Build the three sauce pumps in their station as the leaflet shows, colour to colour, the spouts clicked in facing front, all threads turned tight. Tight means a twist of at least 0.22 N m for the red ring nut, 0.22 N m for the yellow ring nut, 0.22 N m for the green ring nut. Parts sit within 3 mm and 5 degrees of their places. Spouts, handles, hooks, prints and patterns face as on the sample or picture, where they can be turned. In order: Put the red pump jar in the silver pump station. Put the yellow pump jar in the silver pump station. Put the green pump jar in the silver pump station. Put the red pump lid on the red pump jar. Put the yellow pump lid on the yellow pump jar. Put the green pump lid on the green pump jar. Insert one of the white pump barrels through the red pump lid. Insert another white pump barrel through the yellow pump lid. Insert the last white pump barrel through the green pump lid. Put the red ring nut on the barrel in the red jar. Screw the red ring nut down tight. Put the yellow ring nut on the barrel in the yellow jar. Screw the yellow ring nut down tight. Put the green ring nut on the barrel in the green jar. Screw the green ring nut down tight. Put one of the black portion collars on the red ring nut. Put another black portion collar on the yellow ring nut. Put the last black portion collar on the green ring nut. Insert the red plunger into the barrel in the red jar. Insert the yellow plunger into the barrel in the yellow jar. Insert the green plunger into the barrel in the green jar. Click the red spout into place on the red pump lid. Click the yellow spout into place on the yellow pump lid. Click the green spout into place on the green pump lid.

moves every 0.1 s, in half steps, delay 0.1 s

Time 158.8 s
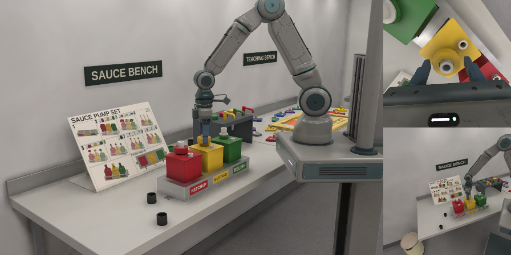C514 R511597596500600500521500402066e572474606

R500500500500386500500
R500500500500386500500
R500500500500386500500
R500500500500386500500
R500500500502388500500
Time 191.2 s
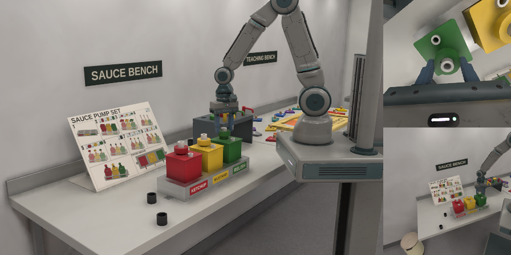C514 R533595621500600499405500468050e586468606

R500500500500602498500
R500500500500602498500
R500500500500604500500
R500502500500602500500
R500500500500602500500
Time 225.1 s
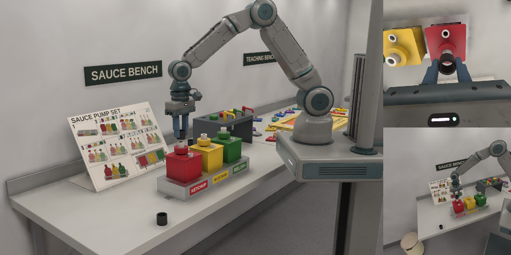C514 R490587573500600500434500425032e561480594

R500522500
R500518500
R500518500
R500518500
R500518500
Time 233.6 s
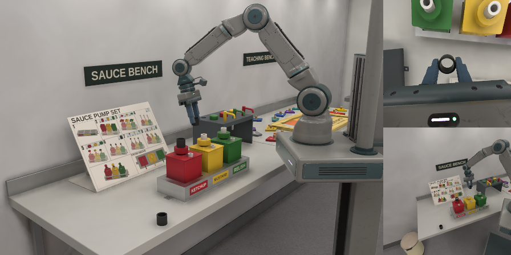C514 R505585625523596485446500416032e566480620

R524484393500516500500
R521490403500514498500
R518498417500512498500
R514508441498510500500
R509514463
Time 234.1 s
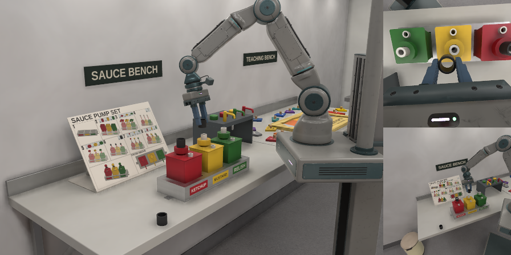C514 R511582602522596483437501423032e571475611

R505510482498504500500e498502504
R500504494500502500500
hold
hold
R500510502
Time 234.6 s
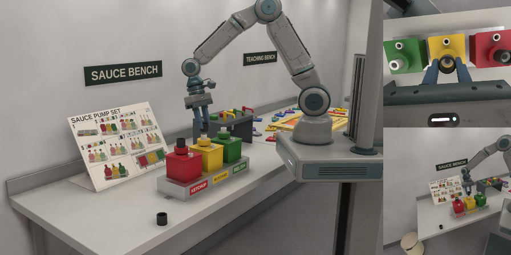C514 R512584597520596482434500425032e571475611

R500520502
R500524502
R500520500
R500518500
R500520500
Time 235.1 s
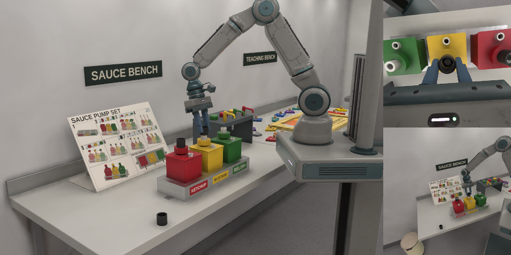C514 R512589597521596482434500425032e569476611

R500520500
R500516500
R500510500
hold
hold
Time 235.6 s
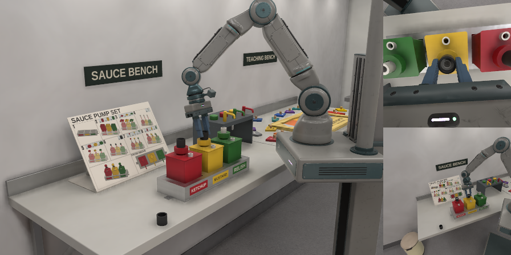C514 R512593597521596482434500425032e566478612

R500502500500500500523
hold
hold
hold
R500486500
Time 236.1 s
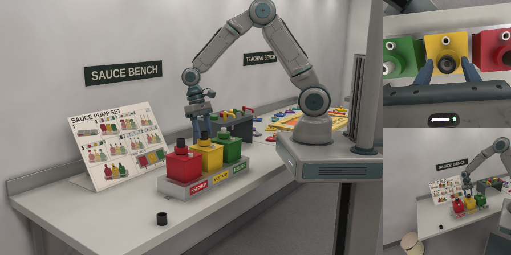C514 R512593597521596482434500425055e566478612

R500464500
R497448486
R493444459502500502500
R489464431504500504500
R487496411506500504500
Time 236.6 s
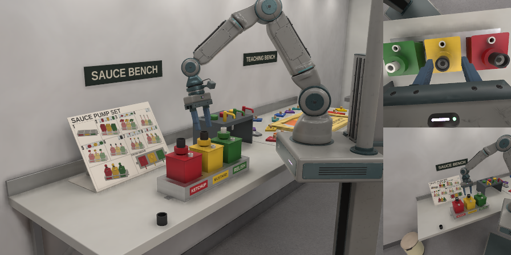C514 R511582589519597483434500425055e571474607

R483522402506500504500
R481536402504500506500
R481540404504500506500
R481540406504500506500
R475542406506500506500
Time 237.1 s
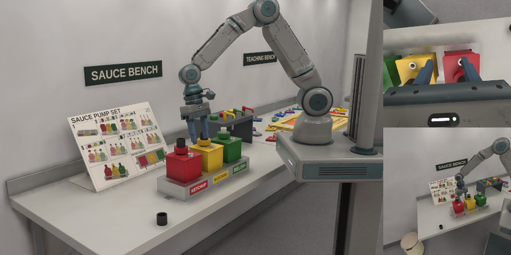C514 R507590567515598487434500425055e565477599

R473542408506500506500
R471542410506500506500
R467542411504500506500
R460544413503500508500e458548445
R456546415505500508500e458554443
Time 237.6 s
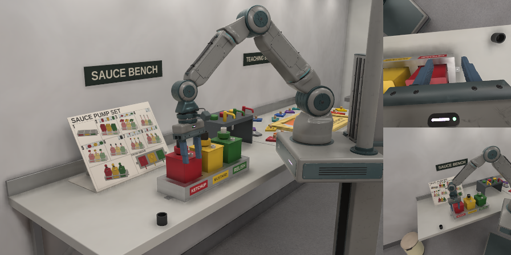C514 R499601543510599492434500425055e554487585

R452544418505500508500
R448544420506500506500
R444546424506500506500
R441548425506500506500
R445546432503500508500
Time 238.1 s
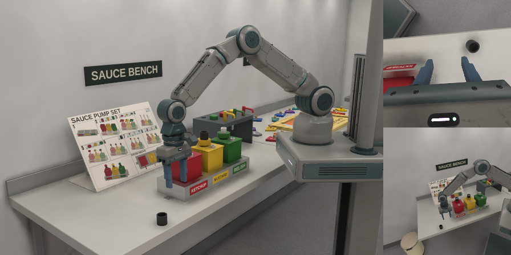C514 R486613522504600497434501425055e544503569

R454544442504500506500
R465540457504500506500
R476534472
R487522485
R494510496
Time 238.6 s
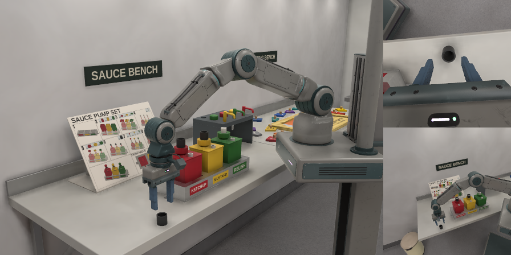C514 R476624509500600500434500425055e538522556

hold
hold
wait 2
R500514502
R500528502
R500542500
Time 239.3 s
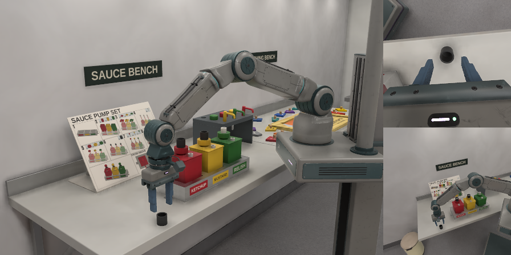C514 R476625509500600500434500425055e538523556

R500544500
R500540500
R500530500
R500516500
hold
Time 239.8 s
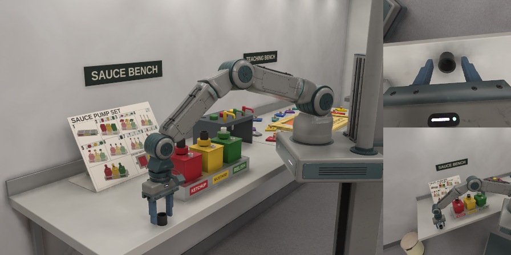C514 R476635510500600500434500425055e536530555

hold
R502500500500500500475
hold
hold
R500498500500500500496
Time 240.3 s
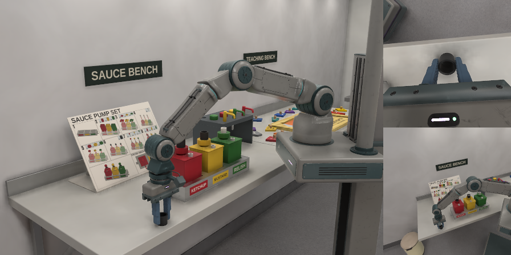C514 R476636510500600500434500425032e536530554

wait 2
R500498500
R504480504
R513458511
R532438526
R553432542
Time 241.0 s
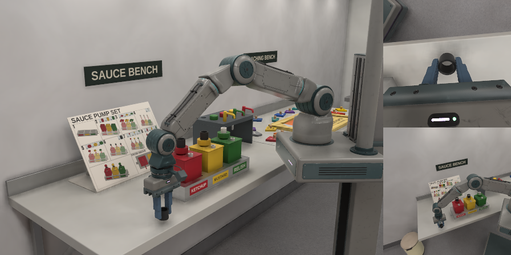C514 R479628512500600500434500425032e539521557

R570438555
R580450562
R581458566e545412547
R579460568
R577462574
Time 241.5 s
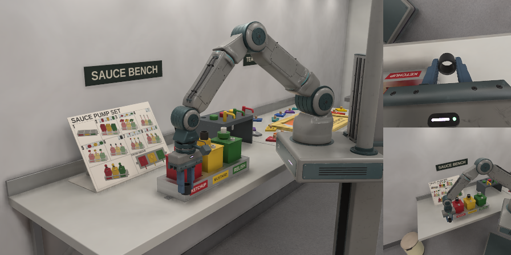C514 R497616526499600500434499425032e548500565

R575462576
R570462579
R566462583
R560462587
R555462590
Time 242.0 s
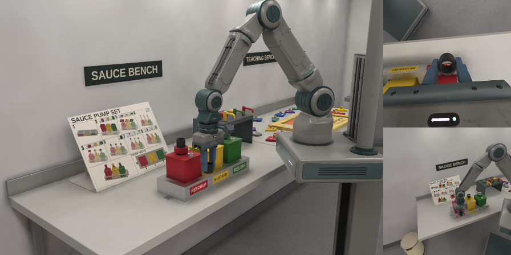C514 R516605548499600500434499425032e565479580

R549464594
R543464595
R537464599
R530466603
R522468604
